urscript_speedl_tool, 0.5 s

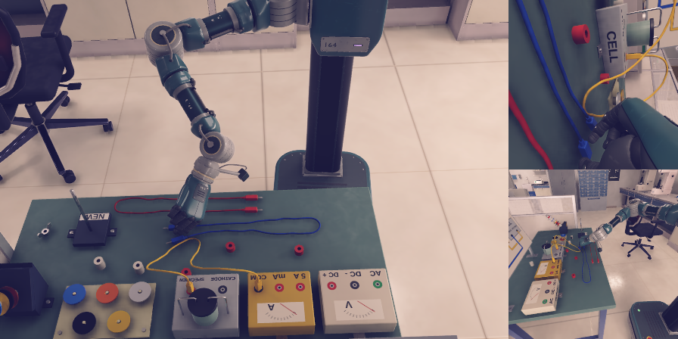R -235 1022 734, -67 74 -6, 9 -1 -100, 10, tips 15 30 124, 15 65 125, 7 44 74, -10 40 66, -22 39 60. Base. Camera 1039, -3 75 67, 100 4 0

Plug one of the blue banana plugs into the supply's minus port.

speedl(in_tool([0.003, 0.001, 0.004, 0.00, 0.00, 0.00]), a=5)
rq_move(255)
set_thumb([0.000, 0.013, 0.000])
set_index([0.003, -0.013, 0.000])
set_middle([0.000, 0.000, 0.000])
set_ring([0.000, 0.000, 0.000])
set_little([0.000, 0.000, 0.000])
set_base([0.000, 0.000, 0.000])
